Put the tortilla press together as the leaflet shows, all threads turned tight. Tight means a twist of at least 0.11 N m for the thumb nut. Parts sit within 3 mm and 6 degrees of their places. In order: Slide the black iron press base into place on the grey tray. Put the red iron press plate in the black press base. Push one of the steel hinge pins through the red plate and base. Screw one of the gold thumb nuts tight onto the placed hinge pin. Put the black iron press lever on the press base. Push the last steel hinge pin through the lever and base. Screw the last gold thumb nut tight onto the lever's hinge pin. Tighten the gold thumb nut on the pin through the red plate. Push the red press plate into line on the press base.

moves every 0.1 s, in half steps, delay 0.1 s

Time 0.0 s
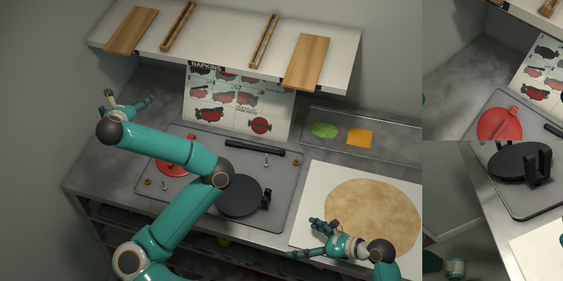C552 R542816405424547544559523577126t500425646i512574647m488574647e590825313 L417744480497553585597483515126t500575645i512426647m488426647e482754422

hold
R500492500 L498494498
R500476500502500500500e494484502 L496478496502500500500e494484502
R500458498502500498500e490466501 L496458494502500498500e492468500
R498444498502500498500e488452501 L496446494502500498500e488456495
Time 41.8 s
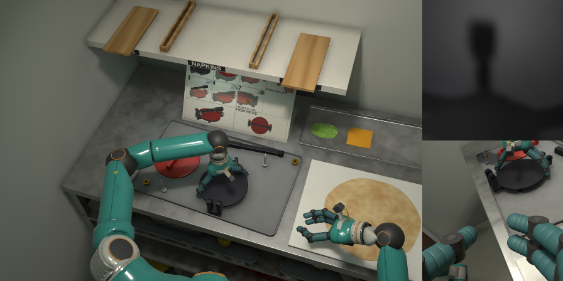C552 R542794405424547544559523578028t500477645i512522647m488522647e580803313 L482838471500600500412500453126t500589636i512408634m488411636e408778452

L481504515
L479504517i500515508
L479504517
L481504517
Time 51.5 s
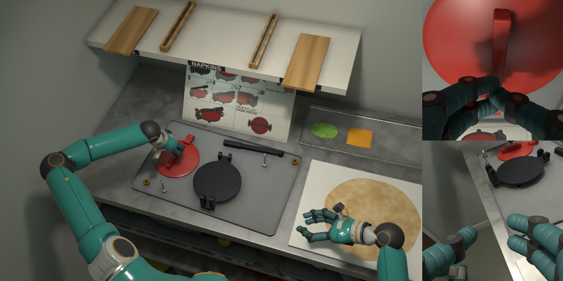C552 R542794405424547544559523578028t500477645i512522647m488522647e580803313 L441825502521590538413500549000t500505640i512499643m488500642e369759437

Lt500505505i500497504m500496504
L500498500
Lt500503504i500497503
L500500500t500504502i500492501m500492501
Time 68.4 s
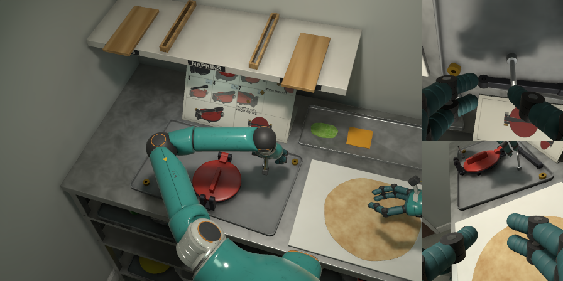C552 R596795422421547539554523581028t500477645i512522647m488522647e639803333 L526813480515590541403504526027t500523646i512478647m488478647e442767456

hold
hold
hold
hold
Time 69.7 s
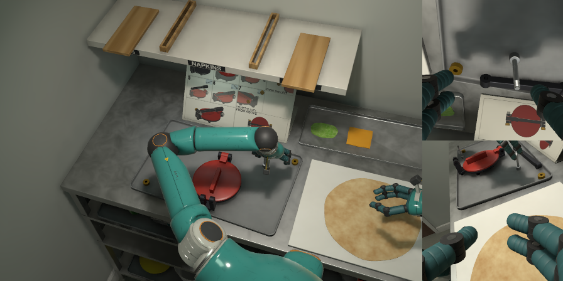C552 R596794422421547539554523581028t500477645i512522647m488522647e639803333 L526813480515590541404505526103t500561650i512442650m488439650e442767456

Lt500514496i500484496
Lt500507498i500492498
hold
L500496500t500502500
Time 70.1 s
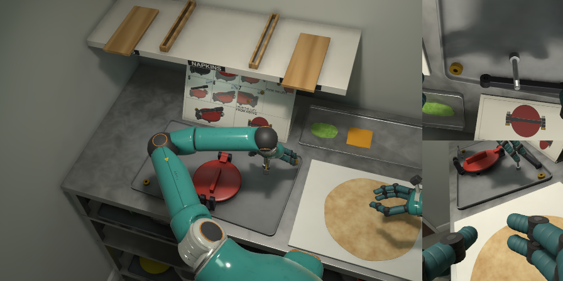C552 R596794422421547539554523581028t500477645i512522647m488522647e639803333 L526813480515590541404505526126t500576646i512426647m488427647e442767456

L500486500t500499500
L498478501501504502500t500491500i500507500m500506500
L495472504504512505500t500487500i500512500m500512500
L492472507508520510500i500511500
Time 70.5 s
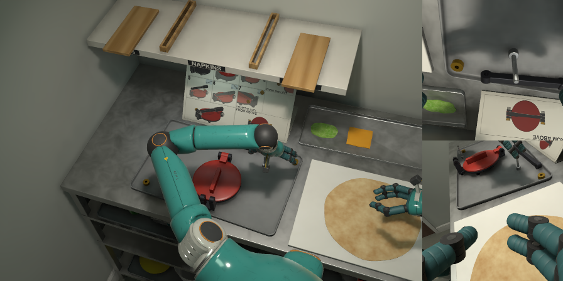C552 R596794422421547539554523581028t500477645i512522647m488522647e639803333 L525809480515590541405503530119t500569646i512432647m488432647e441765456

L487480511514530514500t500491499i500511499m500510499
L482490514518540519500t500493499i500511499m500510499
L479502517520546524500t500494500i500511500m500511500
L479508519524548527500t500494500i500512500m500512500
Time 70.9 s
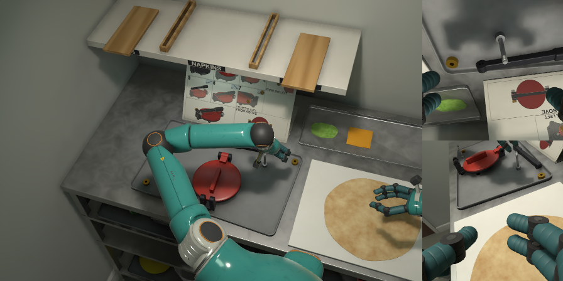C552 R596794422421547539554523581028t500477645i512522647m488522647e639803333 L522806483515586548418484554096t500559645i512446646m488445646e438762454

L481512518524548529500t500493500i500513497m500513498
L481512516525548531500t500492500i500512493m500512494
L483512517526546533500t500492500i500513487m500513488
L486512518526544535500t500492499i500512487m500512486
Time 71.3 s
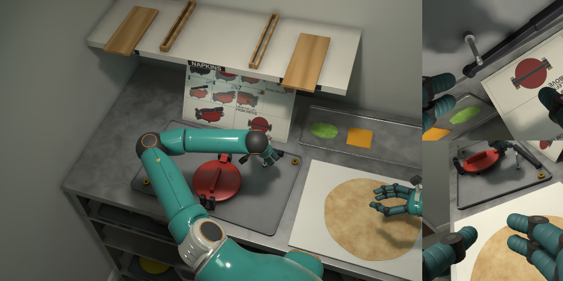C552 R596794422421547539554523581028t500477645i512522647m488522647e639803333 L517808488514579559449454573072t500551646i512462640m488461641e434762452

L488512518527542537500t500491496i500511491m500511490
L489512517527542537500t500491492i500510495m500510494
L492514518527540537500t500490488i500510498m500510498
L494514517528538539500t500488487i500506499m500506499
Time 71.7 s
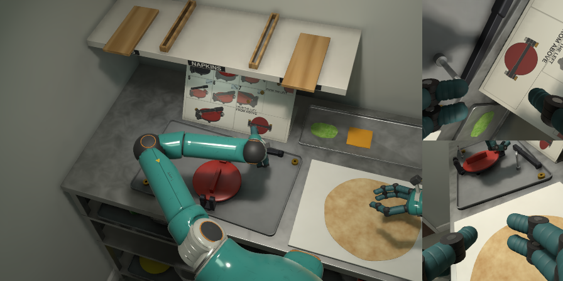C552 R596794422421547539554523581028t500477645i512522647m488522647e639803333 L515811492513569571489430570048t500539639i512475631m488474631e433763452

L496514517527538541500t500489491i500504500m500505500
L498514516527538541500t500492495i500502500
L501514513527536541500t500494499
L502516512527534543500t500495500e508506505
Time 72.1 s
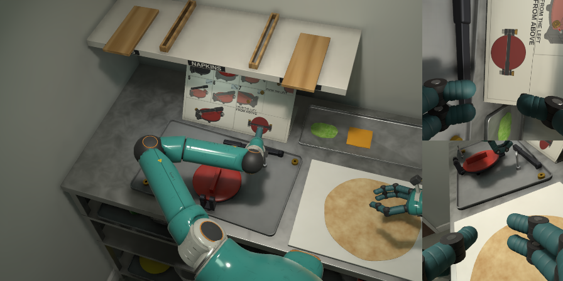C552 R596794422421547539554523581028t500477645i512522647m488522647e639803333 L515814496514557581531420551032t500528629i512479631m488479631e433765452

L504516509528532545500t500495500
L505512507530530544500t500495499i500502499m500502499
L505514502528528545500t500499500i500501500m500501500
L507512497529528547500t500498499i500503499m500503499
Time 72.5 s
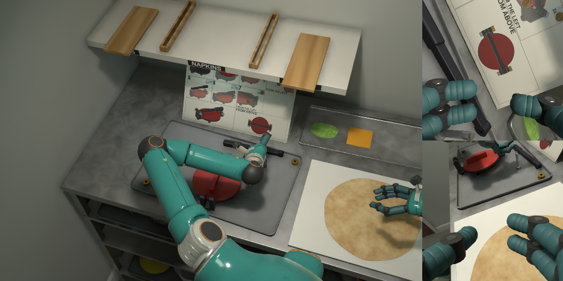C552 R596794422421547539554523581028t500477645i512522647m488522647e639803333 L516817497516544589567429523026t500523629i512480630m488480630e436767454

L507512491532526548500t500500501i500499500m500499500
L509510484532522548500
L508508477530518549500
L510506470530516549500
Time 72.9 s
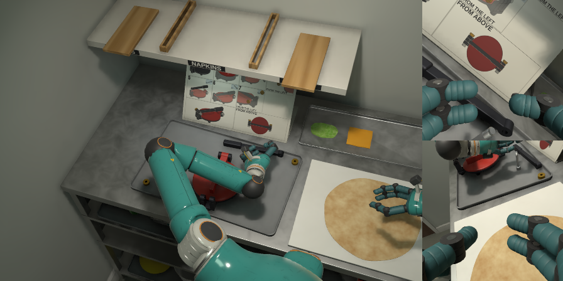C552 R596794422421547539554523581028t500477645i512522647m488522647e639803333 L518818494517528594590458496026t500523630i512479630m488479630e441772456

L509506462530516549500
L507510458526512546500
L504520462519508538500
L504530471513504527500e536526510
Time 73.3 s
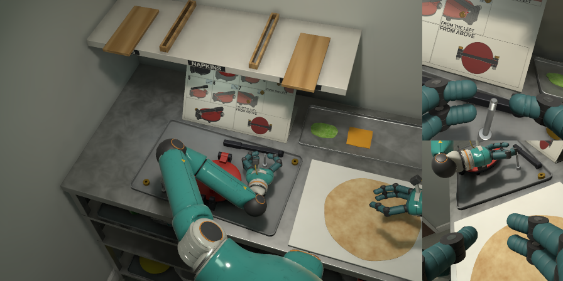C552 R596794422421547539554523581028t500477645i512522647m488522647e639803333 L519821485519515597598492482027t500523630i512479630m488479630e448778458

L502538482508502516500
L501536491
L499528498501500502500
L500518500
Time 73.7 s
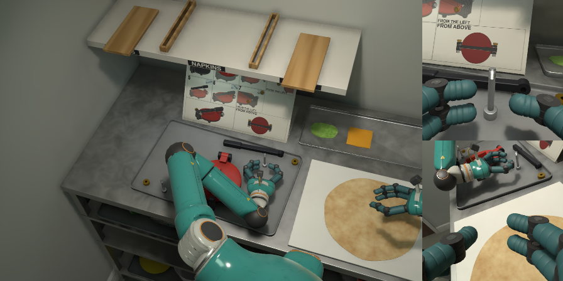C552 R596794422421547539554523581028t500477645i512522647m488522647e640803333 L520828483519513597598500481027t500523630i512479630m488479630e453784459

hold
hold
hold
L500500504t500494499i500504500m500505500
L500500511498500501500
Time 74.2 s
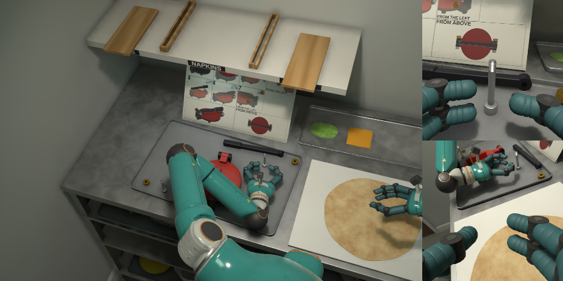C552 R596794422421547539554523581028t500477645i512522647m488522647e639803333 L520829483519513597598500481027t500523630i512479630m488479630e453784459

L503502518i500504500
L503502525497498499500t500502500i500500501m500500501
L503502525t500500499i500501500m500501500
L502502521t500499500i500503500m500502500
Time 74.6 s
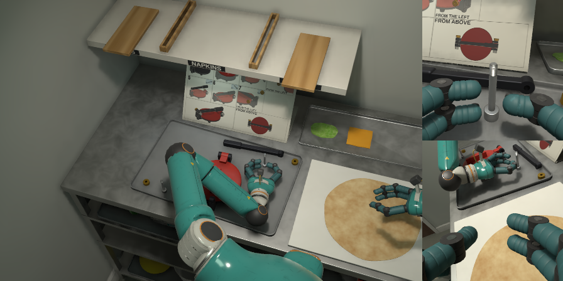C552 R596794422421547539554523581028t500477645i512522647m488522647e639803333 L520829487518514597598500482019t500518629i512482630m488483631e452783459

L502504516t500499500i500501500
L502502512t500498499i500503499m500503499
L503502507t500500501i500501500m500501500
Lt500498499i500502499m500502499
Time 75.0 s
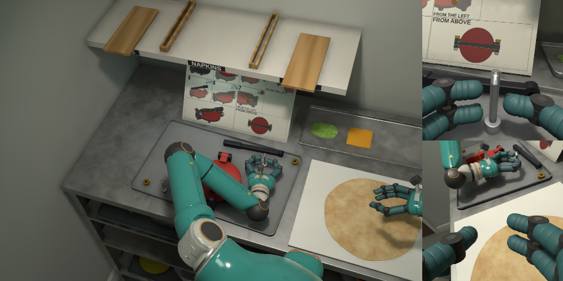C552 R596794422421547539554523581028t500477645i512522647m488522647e639803333 L521830491518515597598500482015t500517629i512484630m488485630e452782459

L501500502t500500501i500500501m500501500
Lt500498499i500502499m500502499
Lt500496501i500504501m500504501
Lm500504501
Lt500496501i500504501m500504501
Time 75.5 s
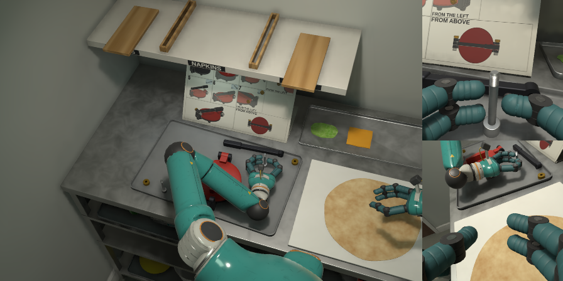C552 R596794422421547539554523581028t500477645i512522647m488522647e639803333 L521830491518515597598500482010t500514629i512487630m488488630e452782459

Lt500496500i500505500m500505500
Lt500496500i500505500m500505500
Lt500496500i500505500m500505500
Lt500500499i500501499m500501499
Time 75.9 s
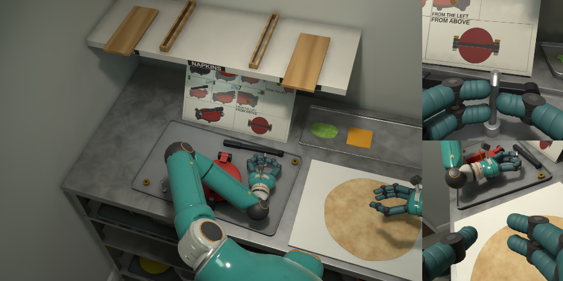C552 R596794422421547539554523581028t500477645i512522647m488522647e639803333 L521830491518514597598500482002t500511630i512492631m488492631e452782459

Lt500498497i500501498m500502497
Lt500497496i500501498m500503497
Lt500496497i500502499m500504498
L500498500t500496498
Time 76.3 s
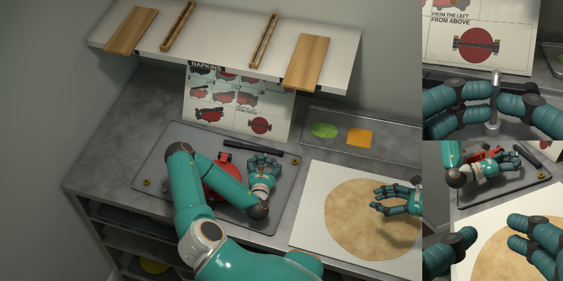C552 R596794422421547539554523581028t500477645i512522647m488522647e639803333 L521830491518515597598500482002t500511629i512492630m488492631e452782459

L500494500
L500490500
L500484500
L500478500
